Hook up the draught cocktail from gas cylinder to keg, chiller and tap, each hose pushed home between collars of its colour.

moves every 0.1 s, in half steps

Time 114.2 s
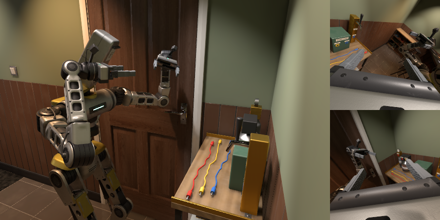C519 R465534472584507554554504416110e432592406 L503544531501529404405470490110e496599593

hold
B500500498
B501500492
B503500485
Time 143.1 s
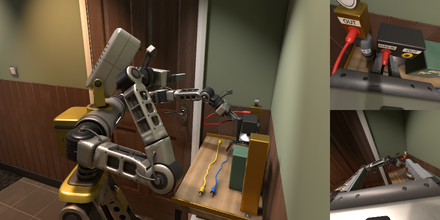C519 R507534451556507583583504444110e503592377 L599606513576560473462507408017e499587566

L530496487521500484500
L520496490515500488500
L511498493506500496500
L501498498503500499500
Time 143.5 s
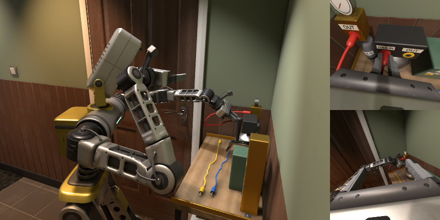C519 R507534451556507583583504444110e503592377 L599606513579559481463521409017e499586565

L493500502502500501500
L491500501
R497500501 L491500501
L490500503
hold
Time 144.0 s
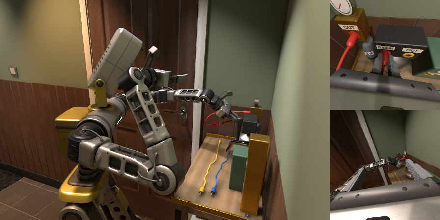C519 R508535451556507583583504444110e503592377 L599606513579558482464521409017e499586566

L497498501500500500500
hold
hold
hold
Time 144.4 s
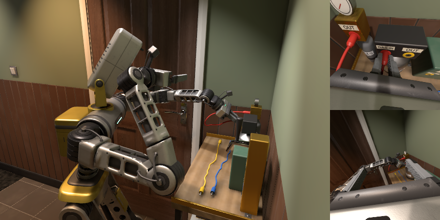C519 R508535451556507583583504444110e503592377 L599606513579558482463521409017e499586566

L500498500
hold
hold
hold
L499500502500500500512
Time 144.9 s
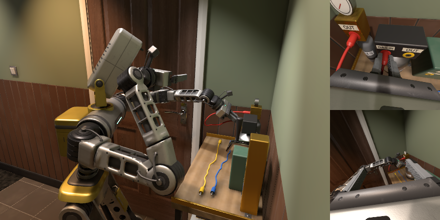C519 R508535451556507583583504444110e503592377 L599606513579558482464521409017e499586566

hold
L498500499500500500512
L489496500499500502500
L476490507501500503500
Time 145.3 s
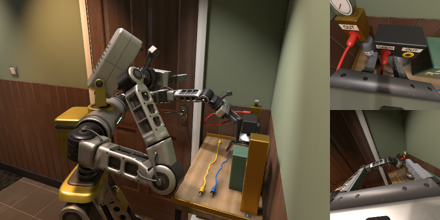C519 R508535451556507583583504444110e503592377 L598606513579559482463521409040e498586566

L456482512499498502500
L435478517499492502500
L417486524497484501500
L405502528496476501503
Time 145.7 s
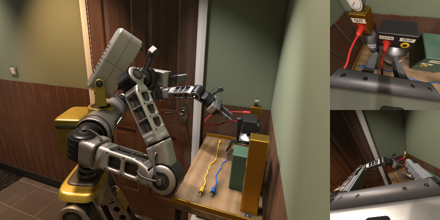C519 R508535451556507583583504444110e503592377 L588602516579559485467521408040e491585574

L402522531496472501500
L403536534495468502500
L410546538495466502500
L416550540495466502500e460506524
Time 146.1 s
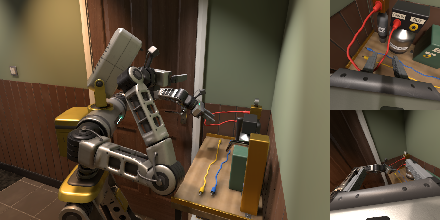C519 R508535451556507583583504444110e503592377 L567607523581559500488517402043e480587582

L432552542494464504500
L455550543494464506500
L482564540494466506500
L504582536494468504500
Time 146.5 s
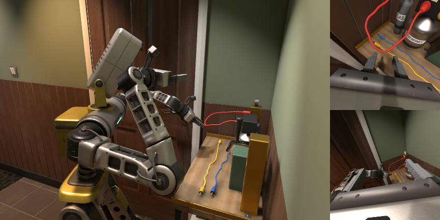C519 R508535451556507583583504444110e503592377 L554620533576562520516512402043e476589584

L522594527496472501500
L532598522498478499500
L542592519498478499500e532532475
L548582519497476497500e536530470
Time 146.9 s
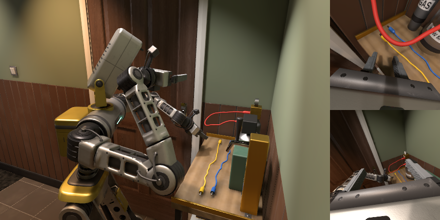C519 R508534451556507583583504444110e503592377 L561640539571563532534509407043e482597580

L553556519496474494500
L555526519496472494500
L558496523494470494500
L556480526494472494500
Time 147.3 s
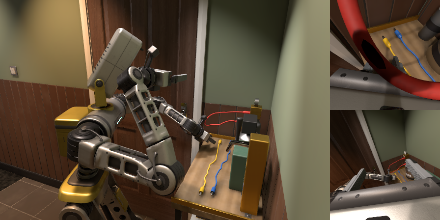C519 R508535451556507583583504444110e503592377 L573647543565561544553504416043e490602572

L550482526496478494500
L541494523498488495500
L526504516499494497500
L514504509
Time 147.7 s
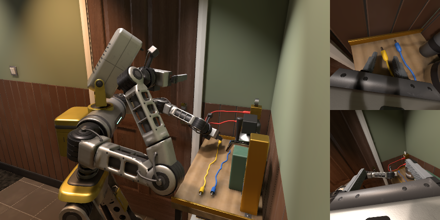C519 R508535451556507583583504444110e503592377 L581645548562560550563500422043e494602568

L505504504
hold
hold
hold
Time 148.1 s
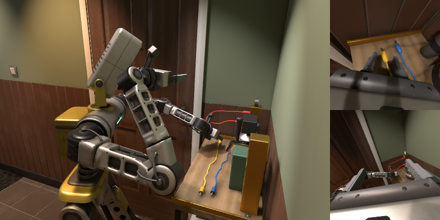C519 R508535451556507583583504444110e503592377 L583646549562560550563500422043e495602567

L507504505
L513510511500502500500
L515518512
L514524514
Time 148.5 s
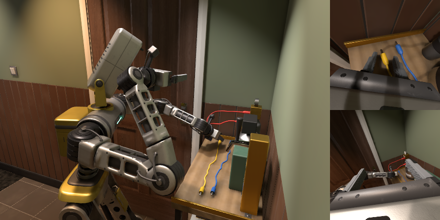C519 R508535451556507583583504444110e503592377 L585648550562560550562501422043e495603567

L512526508
L508524507
L503518503499502497500
L502512501
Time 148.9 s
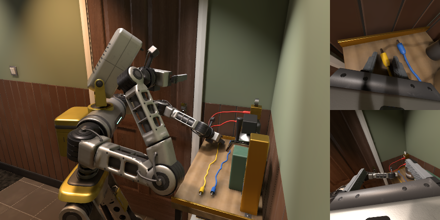C519 R508535451556507583583504444110e503592377 L587653552563560549562500421043e495605566

L500504500500500500500
L500500500
hold
L500500500500500500460
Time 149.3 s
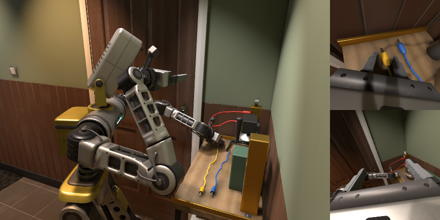C519 R508535451556507583583504444110e503592377 L587654552563560549562500421043e495605566

L500500500500500500460
L500500500500500500469
hold
hold
hold
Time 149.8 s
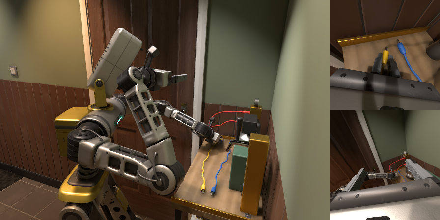C519 R508535451556507583583504444110e503592377 L587654552563560549562500421017e495605566

L494492498
L482482496498498499500
L455472488495494496500e482484526
L429470484493492495500
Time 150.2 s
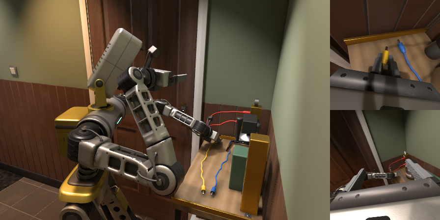C519 R508535451556507583583504444110e503592377 L584651551563560550563499422017e493604569

L411466481493492495500
L405460481493494495500
L410446485
L419430488498502495500
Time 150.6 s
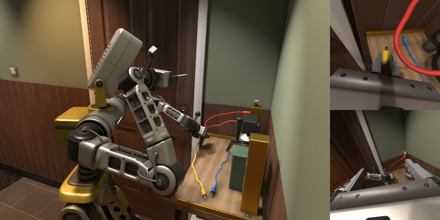C519 R508535451556507583583504444110e504592377 L563641546562560549566493425017e485600577

L436416488499506502500
L448408486502510505500
L457402483504516506500e486458514
L466402477504520506500e489456513
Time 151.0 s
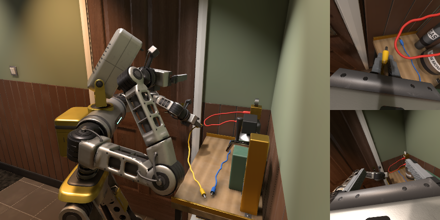C519 R508535451556507583583504444110e504592377 L550622543565561545560496420017e480593582

L474406465505526504500
L482418454505532504500
L495442441504534501500
L509464433502536501500
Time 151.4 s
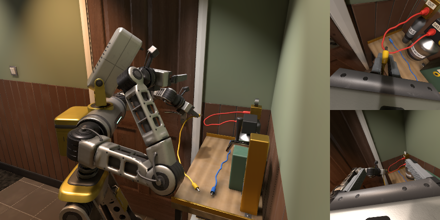C519 R508535451556507583583504444110e503592377 L546605534572562532541500409017e481587581

L522480431500538500500
L532490433499538497500
L544498437499538497500
L554500443501538498500
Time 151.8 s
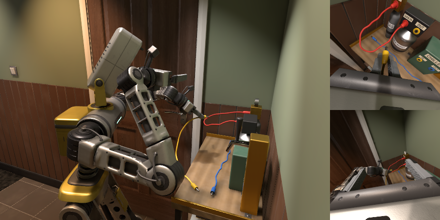C519 R508535451556507583583504444110e503592377 L553602519578561511514500401017e485587578

L563502448501538498500
L567504454501538498500e515502488
L571508461501538498500
L570510470501538498500
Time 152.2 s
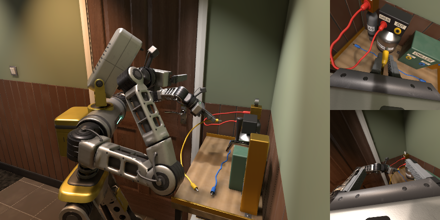C519 R508535451556507583583504444110e503592377 L565602510579560492489501401017e489588575

L566514477500534500500
L560516481498530499500
L550514484498522499500
L541508487500512500500
